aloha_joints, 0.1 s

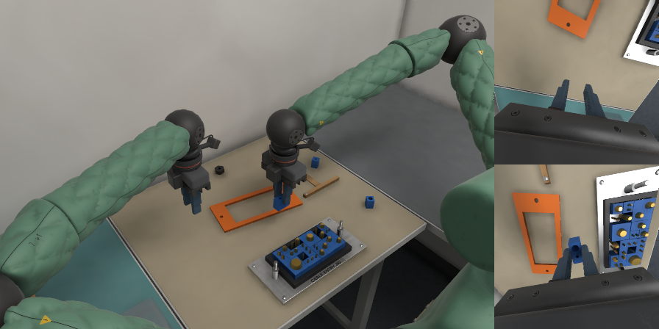R joints 121 32 -110 122 -70 75 -12, 593 -24 910, 0 0 -100, -100 -8 0, 20. L joints 122 49 -110 117 110 -85 -26, 666 195 953, 0 0 -100, -100 0 0, 29. Torso joints 458. Camera -22 534 1653, 64 -47 -61, -60 -80 -1
[2.124, 0.848, -1.920, 2.039, 1.915, -1.483, -0.460, 0.26, 2.107, 0.562, -1.915, 2.134, -1.216, 1.311, -0.206, 0.18, 0.458]

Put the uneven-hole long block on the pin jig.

[2.124, 0.848, -1.920, 2.039, 1.915, -1.483, -0.460, 0.26, 2.131, 0.522, -1.900, 2.229, -1.206, 1.271, -0.021, 0.00, 0.458]
